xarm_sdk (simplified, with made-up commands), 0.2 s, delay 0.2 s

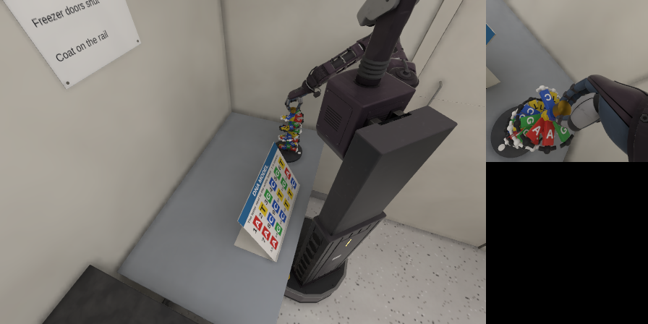R 426 -46 1067, 0 -1 -100, 57 82 -1, 19, tips 12 22 104, 21 55 106, 6 54 105, -8 36 47, -18 35 43. Base. Camera -348 507 1752, 62 -22 -76, -38 -92 -5
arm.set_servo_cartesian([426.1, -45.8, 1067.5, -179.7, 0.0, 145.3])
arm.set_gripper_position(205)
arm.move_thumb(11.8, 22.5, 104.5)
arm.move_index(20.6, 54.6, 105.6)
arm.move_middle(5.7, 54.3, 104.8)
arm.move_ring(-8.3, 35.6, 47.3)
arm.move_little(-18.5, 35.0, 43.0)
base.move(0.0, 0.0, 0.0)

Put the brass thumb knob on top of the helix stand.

arm.set_servo_cartesian([425.8, -46.5, 1066.3, -180.0, -0.1, 109.3])
arm.set_gripper_position(49)
arm.move_thumb(17.6, 41.2, 98.5)
arm.move_index(18.4, 42.3, 101.8)
arm.move_middle(4.7, 49.1, 102.7)
arm.move_ring(-8.3, 35.7, 47.0)
arm.move_little(-18.1, 34.6, 43.1)
base.move(0.0, 0.1, 0.0)
